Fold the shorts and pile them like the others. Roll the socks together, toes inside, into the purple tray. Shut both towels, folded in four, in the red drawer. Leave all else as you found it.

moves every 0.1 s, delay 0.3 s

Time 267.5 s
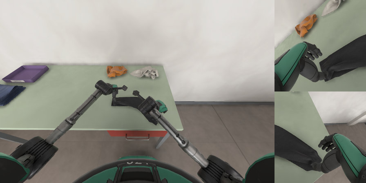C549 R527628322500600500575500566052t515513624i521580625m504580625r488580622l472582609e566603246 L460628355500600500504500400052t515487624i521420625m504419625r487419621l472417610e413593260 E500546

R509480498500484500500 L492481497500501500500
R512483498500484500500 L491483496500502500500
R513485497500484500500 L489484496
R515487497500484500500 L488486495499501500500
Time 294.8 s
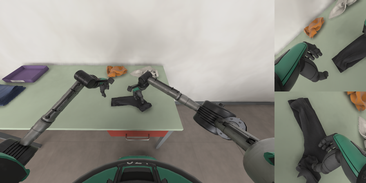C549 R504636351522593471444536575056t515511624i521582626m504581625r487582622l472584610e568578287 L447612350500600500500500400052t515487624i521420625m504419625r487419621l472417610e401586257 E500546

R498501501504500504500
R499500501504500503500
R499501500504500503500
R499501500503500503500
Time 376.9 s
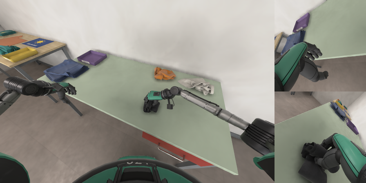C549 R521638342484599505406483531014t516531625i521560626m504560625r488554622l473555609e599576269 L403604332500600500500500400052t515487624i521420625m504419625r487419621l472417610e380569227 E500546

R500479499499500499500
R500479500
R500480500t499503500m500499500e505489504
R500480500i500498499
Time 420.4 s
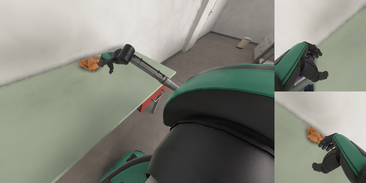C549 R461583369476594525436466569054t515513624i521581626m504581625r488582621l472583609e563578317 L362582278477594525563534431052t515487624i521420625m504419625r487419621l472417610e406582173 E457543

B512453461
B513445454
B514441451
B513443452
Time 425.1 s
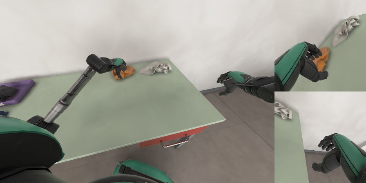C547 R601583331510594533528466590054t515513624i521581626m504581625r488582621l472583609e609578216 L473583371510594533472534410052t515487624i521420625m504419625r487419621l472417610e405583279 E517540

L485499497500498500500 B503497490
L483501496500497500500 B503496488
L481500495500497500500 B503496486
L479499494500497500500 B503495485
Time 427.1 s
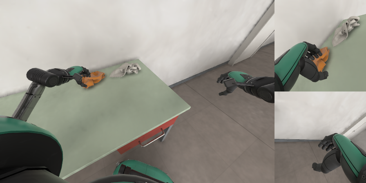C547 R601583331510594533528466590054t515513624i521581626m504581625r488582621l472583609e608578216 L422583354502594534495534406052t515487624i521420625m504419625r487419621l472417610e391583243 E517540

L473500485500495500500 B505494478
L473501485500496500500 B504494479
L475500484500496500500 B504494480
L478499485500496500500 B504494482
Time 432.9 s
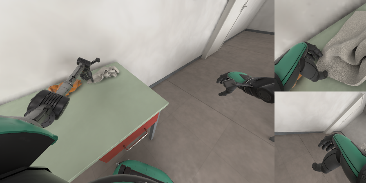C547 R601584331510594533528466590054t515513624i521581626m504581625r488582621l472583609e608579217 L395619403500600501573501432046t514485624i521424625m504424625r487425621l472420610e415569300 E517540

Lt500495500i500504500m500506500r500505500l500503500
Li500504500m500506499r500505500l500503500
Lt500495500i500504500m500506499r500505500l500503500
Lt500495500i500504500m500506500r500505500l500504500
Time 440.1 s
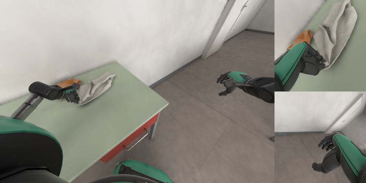C547 R601583331510594533528466590054t515513624i521581626m504581625r488582621l472583609e609578216 L402608336500600500531500405000t516463624i521448626m503450627r487453622l472451609e385574232 E517540

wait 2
L501500500
L502500501500501500500 B500500501
L503500502 B500500502
L504500502500501499500 B500501504
L505500503 B499501505
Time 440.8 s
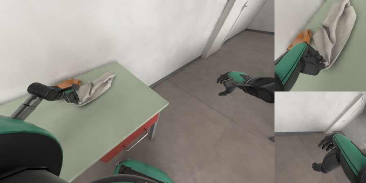C547 R601583331510594533528466590054t515513624i521581626m504581625r488582621l472583609e609578216 L402609336500600500531500405000t516463624i521448626m503450627r487453622l472451609e386574231 E517540

L506500504500501500500 B499501506
L507499505500502500500 B499501507
L509499506500502500500 B499502508
L510500507500502500500 B499502509
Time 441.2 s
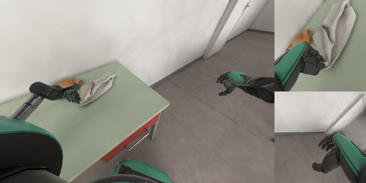C547 R601583331510594533528466590054t515513624i521581626m504581625r488582621l472583609e609578216 L404609337500600500529500404000t516463624i521448626m503450627r487453622l472451609e385574233 E517540

L511500507500502500500 B499502511
L512500507500503500500 B499502512
L514499508500503500500 B498502513
L515499509500503500500 B498502514
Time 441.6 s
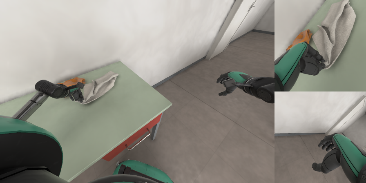C547 R601583331510594533528466590054t515513624i521581626m504581625r488582621l472583609e609578216 L408609339500600500527500404000t516463624i521448626m503450627r487453622l472451609e385574237 E517540

L516499509501503500500 B498502515
L517500509501503500500e496494515 B499502516
L519500510500503499500 B498503517
L520500511500504499500 B498503517
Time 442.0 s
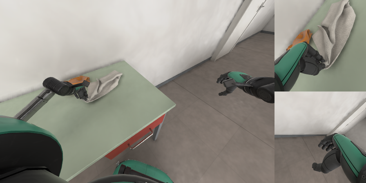C547 R601583331510594533528466590054t515513624i521581626m504581625r488582621l472583609e609578216 L414608343500600500523500403000t516463624i521448626m503450627r487453622l472451609e384573242 E517540

L520499511500504500500 B498503518
L521499510500504500500 B498503520
L523499511500504500500 B498504521
L524500511500504499500 B498504521
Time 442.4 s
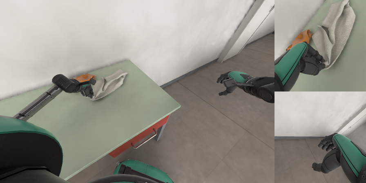C547 R601583331510594533528466590054t515513624i521581626m504581625r488582621l472583609e609578216 L422608347500600500518500402000t516463624i521448626m503450627r487453622l472451609e383570249 E517540

L524500511500504499500e502493522 B497504521
L525500511500505500500e504495522 B497503522
L526499510501505500500e507499522 B497504523
L527499510501505500500e510505520 B497504524
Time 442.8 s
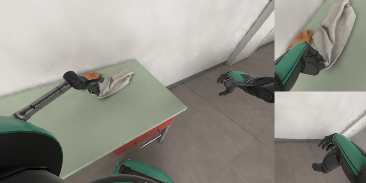C547 R601583331510594533528466590054t515513624i521581626m504581625r488582621l472583609e609578215 L432608352500600499512499401000t516463624i521448626m503450627r487453622l472451609e383568259 E517540

L527500510500505499500e513509519 B497504524
L528500510500505499500e516512519 B498504524
L530500509500505499500e518513518 B498504525
L531500509500505500500e520514518 B497504525
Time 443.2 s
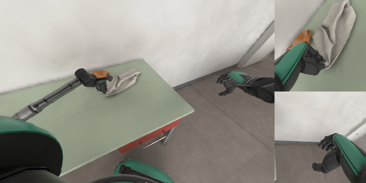C547 R601583331510594533528466590054t515513624i521581626m504581625r488582621l472583609e609578215 L442609356499600500505500400000t516463624i521448626m503450627r487453622l472451609e386568268 E517540

L531499508500505500500 B497504525
L531499507501505500500 B497504526
L531499508501505500500 B497504526
L532500507500506499500 B497505526
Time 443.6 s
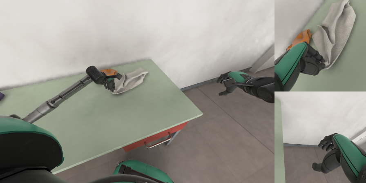C547 R601583331510594533528466590054t515513624i521581626m504581625r488582621l472583609e609578215 L455609360500600499498499400000t516463624i521448626m503450627r487453622l472451609e394573276 E517540

L532500506500506499500 B497505526
L532500506500505500500 B497504526
L532499505500505500500 B497504526
L533499504500505500500 B497504526
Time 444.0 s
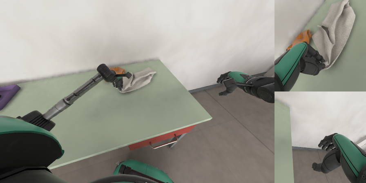C547 R601583331510594533528466590054t515513624i521581626m504581625r488582621l472583609e609578215 L468608363500600500490500400000t516463624i521448626m503450627r487453622l472451609e403578283 E517540

L532500504501506500500 B497504526
L531500503501505499500 B497504526
L531499502500505499500 B497505525
L531499502500505500500 B497505525
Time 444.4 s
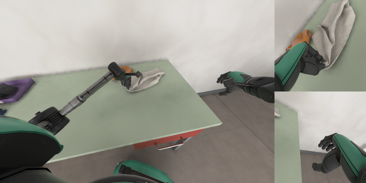C547 R601583331510594533528466590054t515513624i521581626m504581625r488582621l472583609e609578215 L482609365500600499483499401000t516463624i521448626m503450627r487453622l472451609e413581289 E517540

L531499502500505500500 B497504524
L530500500500505500500 B497504524
L530499499501505500500e518498508 B498504524
L528499500501505499500 B498504523
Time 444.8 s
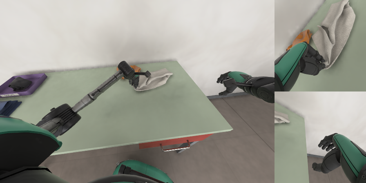C547 R601583331510594533528466590054t515513624i521581626m504581625r488582621l472583609e609578215 L495608366500600500476499403000t516463624i521448626m503450627r487453622l472451609e423582293 E517540

L527500500500504499500 B497503522
L527500499500504500500 B497504522
L526499498500504500500 B498504522
L525499498500504500500 B498503520
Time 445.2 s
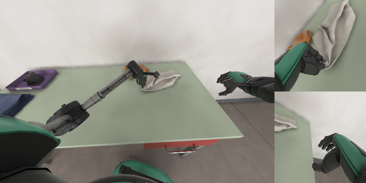C547 R601583331510594533528466590054t515513624i521581626m504581625r488582621l472583609e609578215 L507609367500600500469500405000t516463624i521448626m503450627r487453622l472451609e431582296 E517540

L524500498500504500500 B498503519
L524499497500504500500 B498503519
L522499497500504499500 B498503518
L520500497500504499500 B498503517
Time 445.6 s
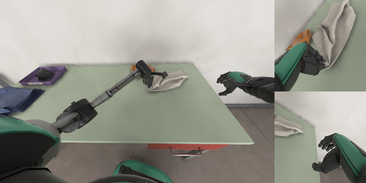C547 R601583331510594533528466590054t515513624i521581626m504581625r488582621l472583609e609578215 L518609366500600500463499407000t516463624i521448626m503450627r487453622l472451609e440581298 E517540

L519500497501503500500 B498503516
L518499498501503500500 B498502515
L518499497500503500500 B498502514
L516500497500503500500 B498502513
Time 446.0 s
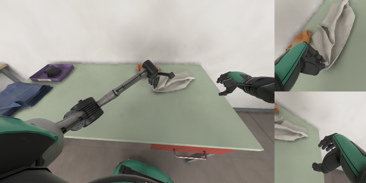C547 R601583331510594533528466590054t515513624i521581626m504581625r488582621l472583609e608578216 L526609365500600499459499409000t516463624i521448626m503450627r487453622l472451609e445581299 E517540

L514500497 B499502512
L512499498500502500500 B499502511
L512499498500502500500 B499502510
L510500498500502500500 B499502509
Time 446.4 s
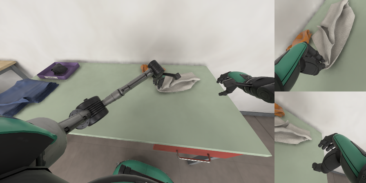C547 R601583331510594533528466590054t515513624i521581626m504581625r488582621l472583609e609578216 L534609364500600500455500411000t516463624i521448626m503450627r487453622l472451609e451580300 E517540

L509499497 B499501507
L508499498500501500500 B499501506
L506500498500501500500 B499501505
L504500499 B500501504
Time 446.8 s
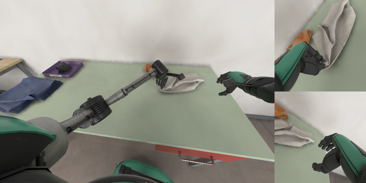C547 R601583331510594533528466590054t515513624i521581626m504581625r488582621l472583609e609578216 L539608363500600500452500412000t516463624i521448626m503450627r487453622l472451609e455579300 E517540

L502500499 B500500503
L502499500
hold
hold
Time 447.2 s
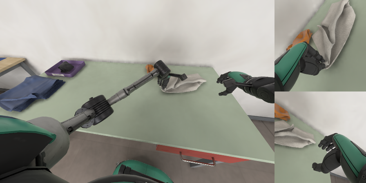C547 R601583331510594533528466590054t515513624i521581626m504581625r488582621l472583609e609578216 L541609362500600500452500413000t516463624i521448626m503450627r487453622l472451609e457578300 E517540

hold
E498501
E482506
E457514
E436521
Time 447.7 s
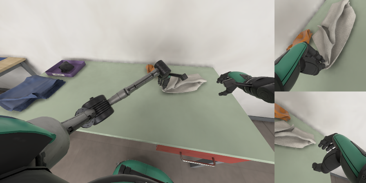C547 R601583331510594533528466590054t515513624i521581626m504581625r488582621l472583609e609578216 L541608362500600500452500413000t516463624i521448626m503450627r487453622l472451609e457578300 E517540

E433522
E452516
hold
hold
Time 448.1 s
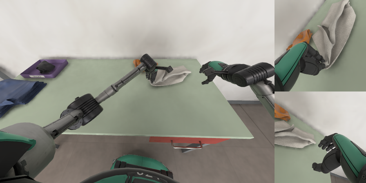C551 R582582348504594534512466593054t515513624i521581626m504581625r488582621l472583609e609577236 L518607368500600500467500406000t516463624i521448626m503450627r487453622l472451609e445577292 E507543

hold
hold
hold
hold
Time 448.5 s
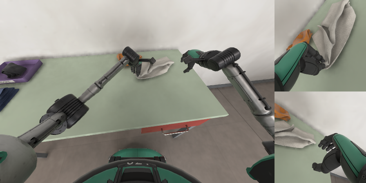C553 R567581358500594534500466594054t515513624i521581626m504581625r488582621l472583609e607576250 L500606370500600500479500402000t516463624i521448626m503450627r487453622l472451609e438576286 E500546

L499500494500501500500
L498499487500502500500
L495499479500504500500
L493500474500505500500
L490500473500506500500
L489500473499506500500
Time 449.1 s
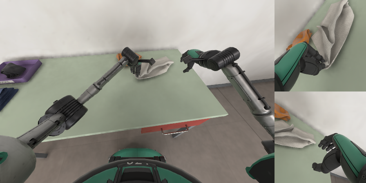C553 R566581358500594534500466594054t515513624i521581626m504581625r488582621l472583609e607576250 L500606368500600500478500402000t516463624i521448626m503450627r487453622l472451609e436577284 E500546

L487500475499506500500
L486500478499506500500
L483500481499505500500
L481499483500504500500
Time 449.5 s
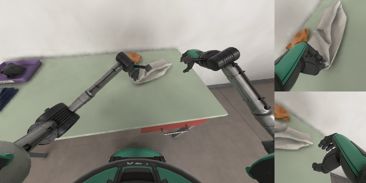C553 R566581358500594534500466594054t515513624i521581626m504581625r488582621l472583609e607576250 L496606359500600501472501404000t516462624i521448626m503450627r487453622l472451609e428582279 E500546

L478500484500503500500
L476500484499503500500
L474499485499503500500
L474499486499504500500
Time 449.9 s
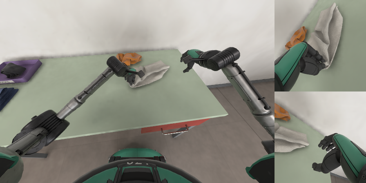C553 R566581358500594534500466594054t515513624i521581626m504581625r488582621l472583609e607576250 L489606349500600501464500407000t516462624i521448626m503451627r487453622l472451609e419584273 E500546

L473500486499504500500
L472500487499503500500
L471500488500503500500
L471500489500503500500e473488482
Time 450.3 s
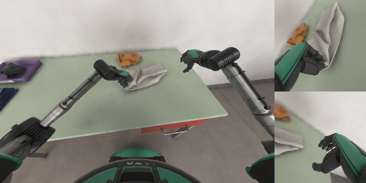C553 R567581358500594534500466594054t515513624i521581626m504581625r488582621l472583609e607576250 L479606342500600500460500409000t516462624i521448626m503451627r487453622l472451609e408583266 E500546

L472500490500503500500
L473499491499503500500
L473499491499503500500
L472500491
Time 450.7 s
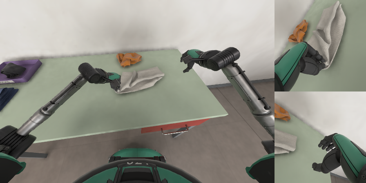C553 R566581358500594534500466594054t515513624i521581626m504581625r488582621l472583609e607576250 L467606337500600501455500410000t516462624i521448626m503451627r487453622l472451609e397580258 E500546

L472500491500502499500
L471500492500503500500
L471500492500503500500
L472500493499502500500
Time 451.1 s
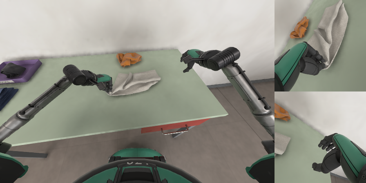C553 R566581358500594534500466594054t515513624i521581626m504581625r488582621l472583609e607576250 L455606333500600500452500412000t516462624i521448626m503451627r487453622l472451609e388574250 E500546

L475500494499502500500
L477499495500502500500
L482500496
L487500497500501500500
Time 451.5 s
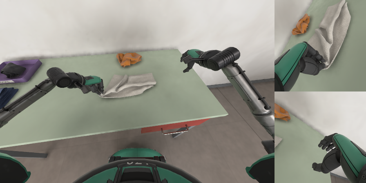C553 R567581358500594534500466594054t515513624i521581626m504581625r488582621l472583609e607576250 L443606330500600500449500414000t516462624i521448626m503451627r487453622l472451609e380566242 E500546

L493500499
L497500500
hold
hold
